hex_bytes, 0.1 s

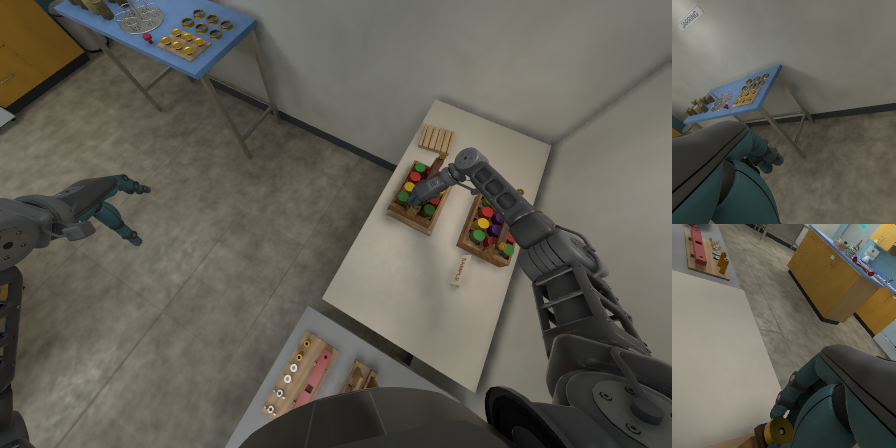R 312 769 360, -1 100 1, -96 -1 -28, 19, tips 14 28 124, 23 62 125, 6 62 125, -10 40 62. L -411 432 178, 0 100 0, 18 0 -98, 96, tips 15 12 123, 21 -106 124, 4 -106 125, -13 -107 122. Base. Camera 1722, 0 94 34, 100 0 0

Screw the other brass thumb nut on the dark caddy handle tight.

7FA7FE8017FC803A6BF368008008008008008008008008008008017EA800800800800800800000800800800800800800800800800800800800800800800
